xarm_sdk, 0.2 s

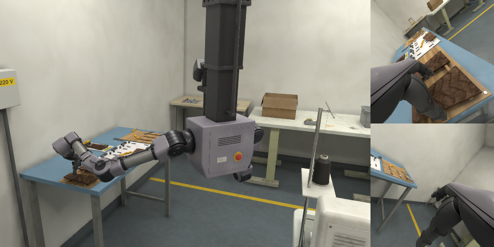R 548 -300 132, 47 0 -88, 88 0 47, 96, tips 15 -12 123, 26 105 124, 5 106 125, -16 106 122, -40 102 103. L 470 617 49, 0 0 -100, -70 72 0, 88, tips 15 5 124, 25 -98 126, 5 -99 125, -11 -40 66, -27 -37 60. Base. Camera -1109 700 773, 87 -40 -28, -42 -91 1
right.set_servo_cartesian([548.2, -299.8, 131.7, 151.8, 0.0, 90.0])
right.set_gripper_position(850)
right.move_thumb(15.0, -12.0, 123.1)
right.move_index(25.9, 105.4, 124.4)
right.move_middle(5.0, 106.3, 125.3)
right.move_ring(-16.1, 106.2, 121.7)
right.move_little(-39.7, 102.0, 103.2)
left.set_servo_cartesian([470.4, 616.7, 48.8, 180.0, -0.3, -135.9])
left.set_gripper_position(783)
left.move_thumb(15.1, 4.9, 124.4)
left.move_index(25.2, -98.5, 125.7)
left.move_middle(5.0, -98.7, 125.3)
left.move_ring(-11.3, -40.2, 66.2)
left.move_little(-27.0, -37.4, 59.6)
base.move(0.0, 0.0, 0.0)

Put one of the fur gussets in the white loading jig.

right.set_servo_cartesian([548.3, -299.8, 131.6, 151.8, 0.0, 90.0])
left.set_servo_cartesian([469.1, 617.4, 32.2, 180.4, -0.3, -135.8])
left.set_gripper_position(782)
left.move_thumb(15.2, 5.2, 124.4)
left.move_index(25.2, -97.6, 125.6)
left.move_middle(5.0, -98.2, 125.2)
left.move_ring(-11.3, -40.2, 65.8)
left.move_little(-27.0, -37.4, 59.9)
base.move(-0.1, -0.1, 0.0)
